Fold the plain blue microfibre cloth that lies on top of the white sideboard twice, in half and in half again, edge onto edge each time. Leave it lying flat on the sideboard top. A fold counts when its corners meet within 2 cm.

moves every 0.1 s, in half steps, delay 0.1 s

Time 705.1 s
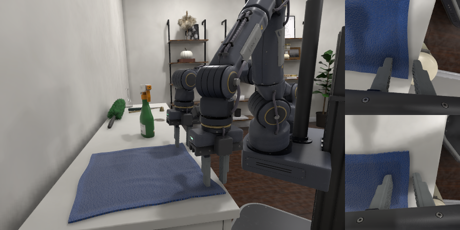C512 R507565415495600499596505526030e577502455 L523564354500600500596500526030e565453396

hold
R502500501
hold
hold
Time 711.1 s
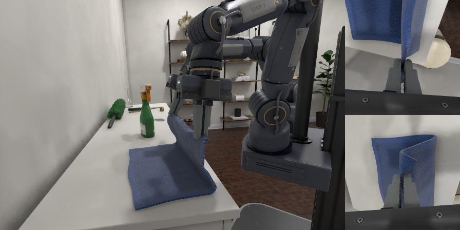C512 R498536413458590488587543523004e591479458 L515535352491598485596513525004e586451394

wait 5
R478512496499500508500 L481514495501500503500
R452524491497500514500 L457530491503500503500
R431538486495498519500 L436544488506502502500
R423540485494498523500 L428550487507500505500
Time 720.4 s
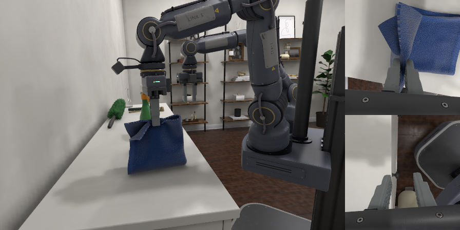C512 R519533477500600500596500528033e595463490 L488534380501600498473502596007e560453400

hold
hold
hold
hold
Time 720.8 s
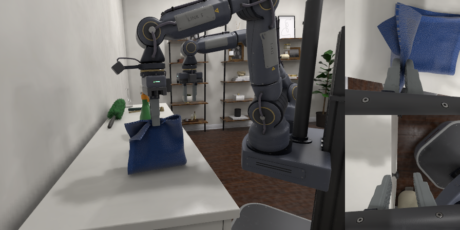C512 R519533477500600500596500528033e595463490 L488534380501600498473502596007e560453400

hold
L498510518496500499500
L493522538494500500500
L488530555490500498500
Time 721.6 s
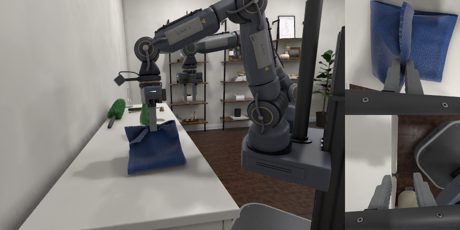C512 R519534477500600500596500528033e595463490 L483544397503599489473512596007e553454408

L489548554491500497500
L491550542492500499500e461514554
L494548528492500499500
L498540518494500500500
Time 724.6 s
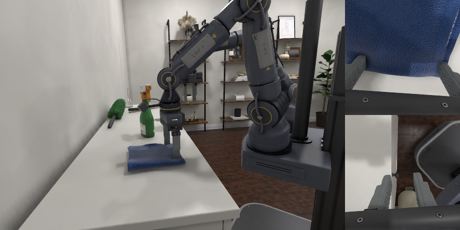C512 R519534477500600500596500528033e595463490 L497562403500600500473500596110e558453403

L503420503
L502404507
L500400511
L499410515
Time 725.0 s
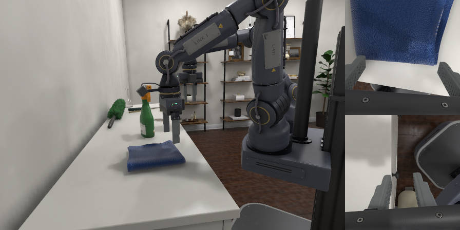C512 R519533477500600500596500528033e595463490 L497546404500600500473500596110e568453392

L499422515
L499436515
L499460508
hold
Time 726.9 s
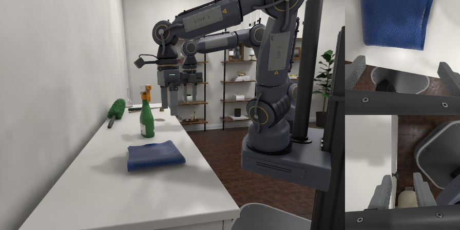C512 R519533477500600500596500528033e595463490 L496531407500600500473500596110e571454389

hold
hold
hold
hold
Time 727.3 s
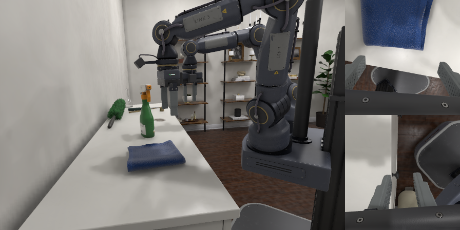C512 R519533477500600500596500528033e595463490 L496531407500600500473500596110e571454389

done
